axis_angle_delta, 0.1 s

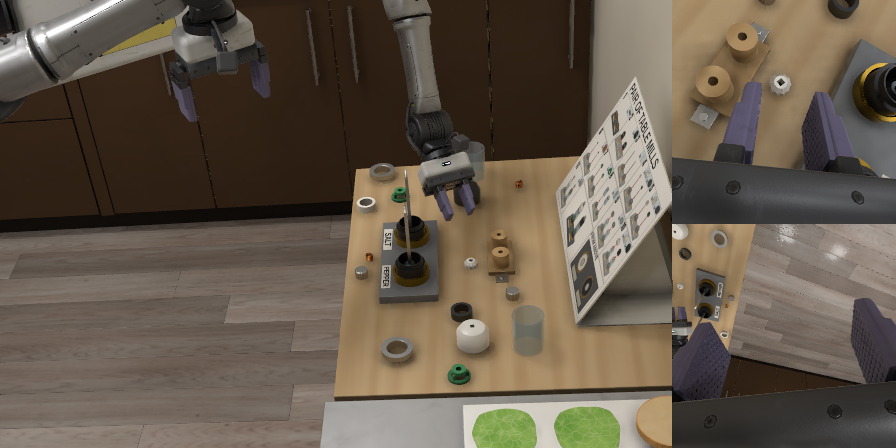R 524 34 1463, 0 0 -100, 0 -100 0, 94. L 268 528 937, 80 -13 -59, -16 -99 0, 34. Base. Camera 1762 -337 2127, -76 31 -57, 44 89 -11

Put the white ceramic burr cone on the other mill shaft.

right position: 0.0 0.0 0.0
left position: 4.0 -0.7 -2.7; rotation: -0.04 -0.71 -0.71 1.4
base: 0.0 0.0 0.0
